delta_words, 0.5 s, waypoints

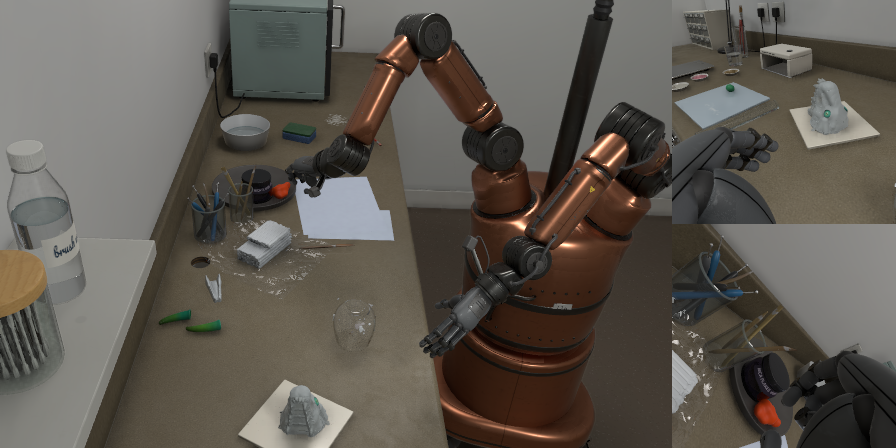R -50 808 1346, -9 95 29, -74 -26 62, 14, tips 14 21 90, 14 58 92, 5 36 62, -8 34 55. L 213 841 923, -66 71 24, 33 -1 94, 81, tips 12 19 99, 18 -97 100, 3 -98 101, -11 -98 98. Camera 957, 2 56 83, 100 -4 0

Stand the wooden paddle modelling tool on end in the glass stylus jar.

R right 91 down 60 near 12 tipnear 22 cw 20 tipleft 15 open 1t500500500i500500500m500501499r500500500 L right 0 close 1t500501501i500500500m500499499r500500500
